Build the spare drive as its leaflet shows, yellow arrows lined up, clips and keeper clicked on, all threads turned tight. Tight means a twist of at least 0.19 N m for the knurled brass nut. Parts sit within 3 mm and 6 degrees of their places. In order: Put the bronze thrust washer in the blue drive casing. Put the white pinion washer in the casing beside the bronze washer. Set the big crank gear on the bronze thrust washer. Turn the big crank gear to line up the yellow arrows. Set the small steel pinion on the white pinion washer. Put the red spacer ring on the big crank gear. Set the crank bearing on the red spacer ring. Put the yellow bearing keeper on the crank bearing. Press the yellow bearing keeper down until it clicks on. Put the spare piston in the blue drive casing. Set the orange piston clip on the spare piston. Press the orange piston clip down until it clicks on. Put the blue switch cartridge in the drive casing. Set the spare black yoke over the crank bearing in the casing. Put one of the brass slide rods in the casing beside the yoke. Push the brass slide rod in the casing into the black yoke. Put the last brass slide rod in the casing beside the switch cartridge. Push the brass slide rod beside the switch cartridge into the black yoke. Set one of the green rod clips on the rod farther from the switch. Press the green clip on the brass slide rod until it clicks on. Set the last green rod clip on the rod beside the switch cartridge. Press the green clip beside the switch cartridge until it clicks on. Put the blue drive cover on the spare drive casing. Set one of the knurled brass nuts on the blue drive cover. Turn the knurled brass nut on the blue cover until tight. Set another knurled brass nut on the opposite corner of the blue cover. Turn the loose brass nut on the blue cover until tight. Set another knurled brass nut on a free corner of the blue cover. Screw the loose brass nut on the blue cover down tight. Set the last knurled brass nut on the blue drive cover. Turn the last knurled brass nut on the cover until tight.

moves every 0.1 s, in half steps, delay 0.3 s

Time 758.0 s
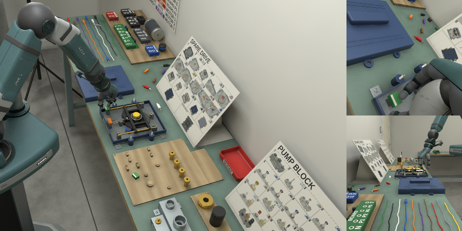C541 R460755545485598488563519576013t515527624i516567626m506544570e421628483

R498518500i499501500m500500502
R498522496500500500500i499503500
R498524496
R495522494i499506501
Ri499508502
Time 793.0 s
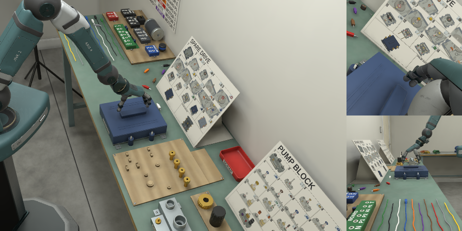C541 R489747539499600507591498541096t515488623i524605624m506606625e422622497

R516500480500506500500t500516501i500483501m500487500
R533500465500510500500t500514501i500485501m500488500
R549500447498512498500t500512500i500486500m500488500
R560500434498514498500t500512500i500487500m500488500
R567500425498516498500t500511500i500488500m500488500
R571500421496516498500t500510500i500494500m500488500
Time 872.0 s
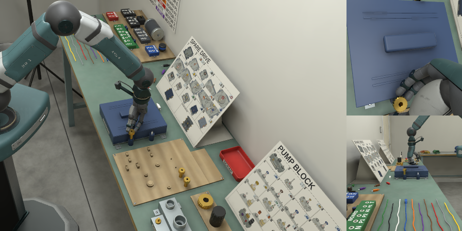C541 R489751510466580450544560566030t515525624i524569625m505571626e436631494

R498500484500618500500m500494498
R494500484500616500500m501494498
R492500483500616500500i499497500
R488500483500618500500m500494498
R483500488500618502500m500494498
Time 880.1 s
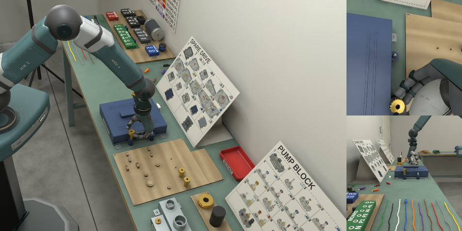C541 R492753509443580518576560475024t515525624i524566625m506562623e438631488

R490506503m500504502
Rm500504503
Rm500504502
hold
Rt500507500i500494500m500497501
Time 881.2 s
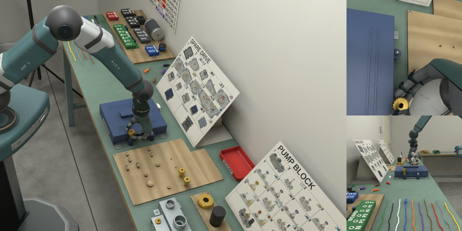C541 R490755510443580519576560475020t515528625i524562626m506565626e438631489

R500500498500514500500i497484494
R500500496500526500500t504533486i497487495m499483493
R498498496500532500500t504528489i498490496m499486494
R498498496500534502500t505531487i498488495m499484493
R497500494500534502500t507534485i498486494m499482492
R497500494500534502500t508535484i497485494m499480492
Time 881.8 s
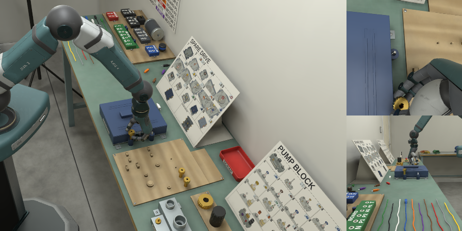C541 R490755510446580525573560466018t513530624i524560625m506565625e438631488

R495500494500534502500
R500498496500534502500i496484493m501487494
R499498494500534502500
R499498494500534500500
R500500496500534500500
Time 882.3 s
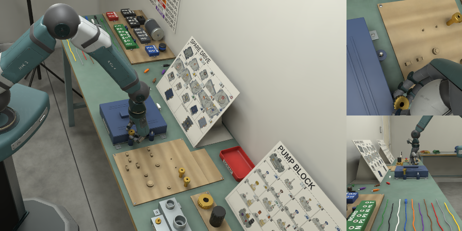C541 R490755510455580539561560448014t512532624i525560625m504561624e437630488

R500500496500534502500
R500498496500534502500t511533485
R498498496500534500500
R497500494500534500500
R497500494500532502500
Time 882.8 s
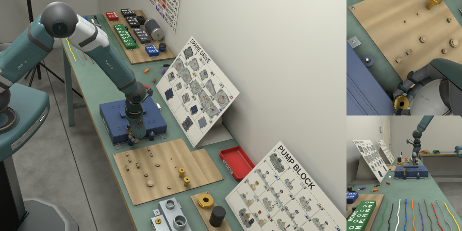C541 R490755510468580551543560433013t511532623i525560625m505562624e435628487

R500498496500520502500
R500498496t513533485i495483493
hold
hold
Rt507518494i497491497m500493498
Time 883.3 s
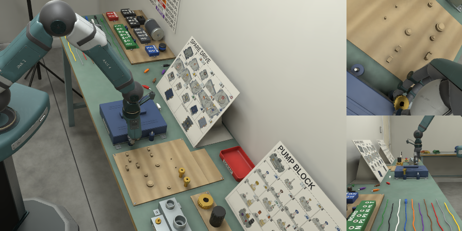C541 R490755510481580557525560424013t511532623i526560625m505562624e434627487

Rt499500500i500500499m500499500
Rt500498500i500502500m500502500
R500498496500502500500t500496500i500504500m500505500
Rt502494500i500506500m500507500
Rt504495500i499506500m501506501
Rt504497500i498504500m501501501
Rt503500501
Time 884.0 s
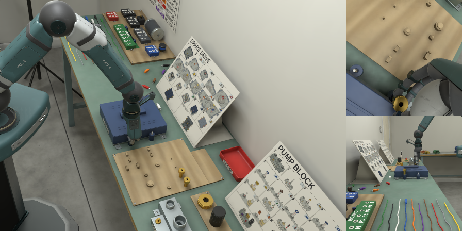C541 R490755510482580557524560424020t510529624i526563625m505564624e434627487

Ri499500500
hold
hold
hold
R503494494500502500500
R507484489
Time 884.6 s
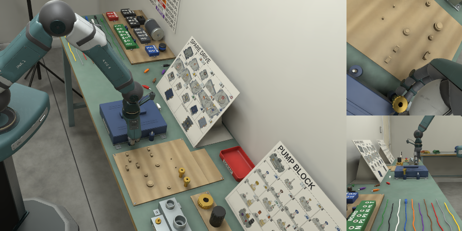C541 R490755510482580557524560424028t515525625i524569625m506568625e434627487

R507466489
R509454491500498498500
R526456481501484490500
R547470467502470482500t500497499i500503500m500503500
R570486451499456474500
R581496444495448468500t500498500
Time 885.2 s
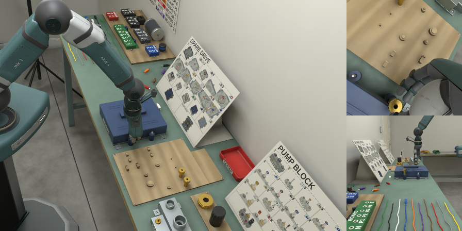C541 R492748507483580558525560424028t515525625i524569625m506568625e430624485

R587500441491444465500
R587502439484442463500
R587502439478440464500
R587504439474440464500
R587506439468442465500
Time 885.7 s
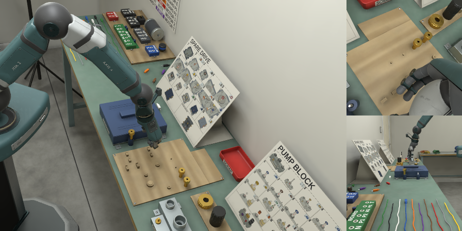C541 R509745496481586548564548440033t515523624i524571625m506571625e434626479

R583510442466444465500
R575520448465450467500
R560532458467458473500
R537536472478474482500
R517530486
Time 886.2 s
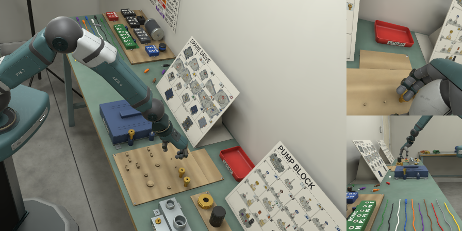C541 R533747478493599514598509481033t515523624i524572625m506571625e443635473

R504518496498498496500
hold
hold
hold
R498506500
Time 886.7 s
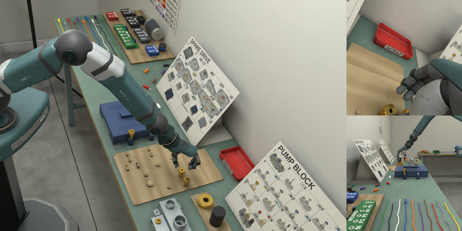C541 R541754472503600500600497496033t515523624i524572625m506571625e448640472

R496514498
R498524498
R500528500
R500526500
R500520500
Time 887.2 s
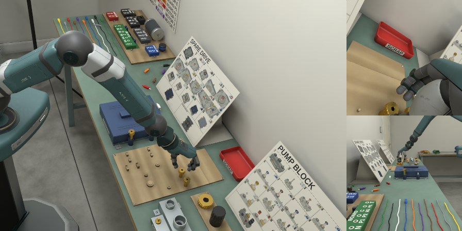C541 R540757472503600500600497496033t515523624i524572625m506571625e449641472

hold
R500502500
hold
Rt501506500i500491500m500496500
R500500500
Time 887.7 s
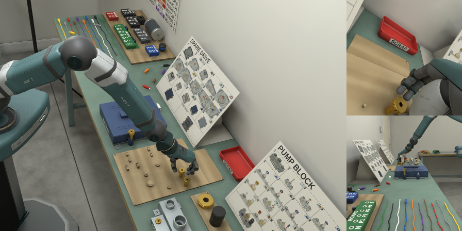C541 R540761472503600500600497496033t515523624i524572625m506571625e451644472

Rt500505500i500496500m500496500
Rt500505500i500497500m500496500
Rm500496500
Rt500501499i499500500m500501500
Rt500504498i499499499m500500499
Rt501508498i499497499m500498499
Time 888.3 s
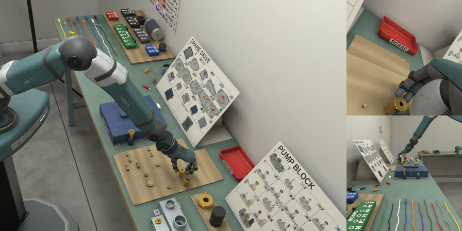C541 R540761472503600500600497496021t515529625i524564625m506566625e451644472

hold
Ri499495499m500497499
Rt500507498m500496499
Ri499494499
Rt500508498m500496499
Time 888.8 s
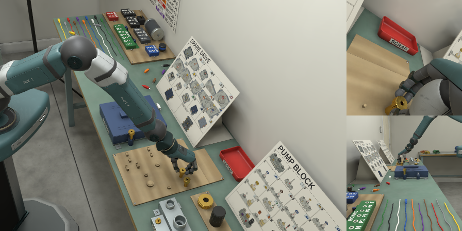C541 R540761472503600500600497496018t515531624i524564625m506565625e451644472

R500494500
R500482500t501509498
R496460502
R491436509500498500500
R476426526500494500500
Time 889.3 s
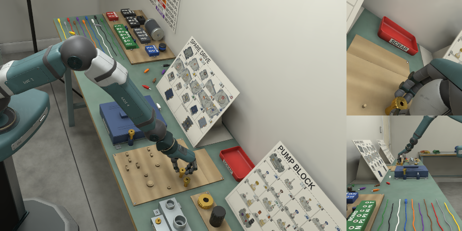C541 R540761472503600500600497496017t515531624i523563626m506564625e450643472

R459434550500490500500
R442450568500488500500
R435468579500486502500
R432482583500484502500
R430492585500482502500
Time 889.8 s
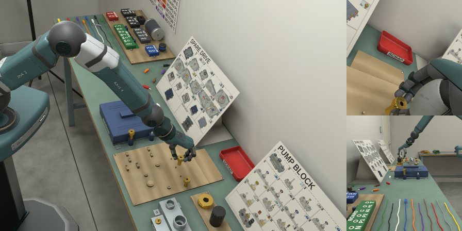C541 R535746478503600500600497500017t515531624i523563626m506564625e442633474

R428498587500480500500
R428500589500480502500
R430500589500480502500
R430500587500480502500
R428500589502478500500
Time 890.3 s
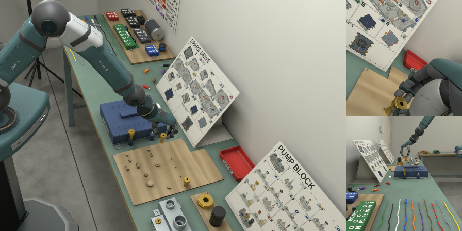C541 R518741498503600500599497515017t515531624i523563626m506564625e430624482

R428500589502478500500
R428500589500476502500
R428500589500476502500
R428500589502476502500
R428500589502476500500
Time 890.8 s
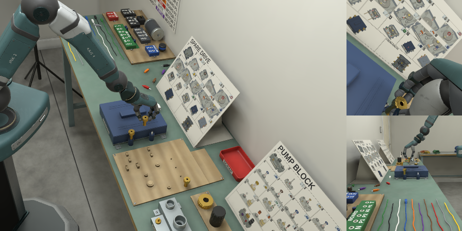C541 R500741520503600501594497533017t515531624i523563626m506564625e422619489

R428502589502474500500
R426504590500474502500
R430508587500476502500
R435514581502478502500
R448520563502482500500
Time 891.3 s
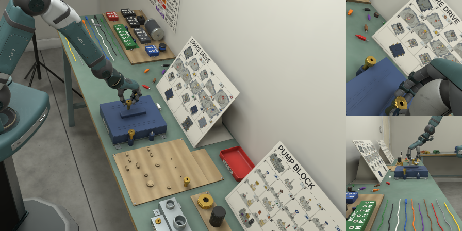C541 R482741542503600501585497553017t515531624i523563626m506564625e415618496

R468522539500488500500
R484518520
hold
Rt500508498
R498498502502500500500
